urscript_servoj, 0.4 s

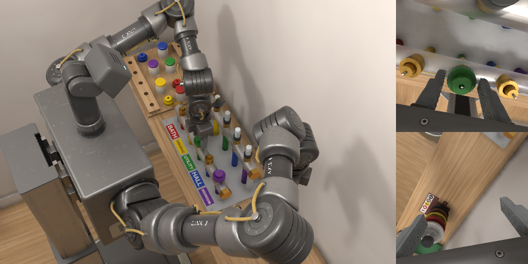R joints 154 43 -131 122 -75 41 -152, 405 -335 387, 0 0 -100, 76 65 0, 110. L joints 105 7 -113 123 -64 2 18, 393 71 125, 1 0 -100, -8 -100 0, 49. Torso joints 737. Base. Camera -54 -722 1422, 28 51 -81, 87 -50 -1
servoj([2.6934, 0.7446, -2.2819, 2.1259, -1.3100, 0.7192, -2.6602]) # right
rq_move(0) # right
servoj([1.8392, 0.1213, -1.9759, 2.1389, -1.1182, 0.0271, 0.3146]) # left
rq_move(141) # left
set_torso([0.737])
set_base([0.000, 0.000, 0.0000])

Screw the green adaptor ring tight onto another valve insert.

servoj([2.6964, 0.7438, -2.2821, 2.1230, -1.3127, 0.7229, -2.6637]) # right
servoj([1.8130, 0.1257, -1.9459, 2.1320, -1.1590, 0.0228, 1.2028]) # left
set_torso([0.736])
set_base([0.000, 0.000, -0.0002])
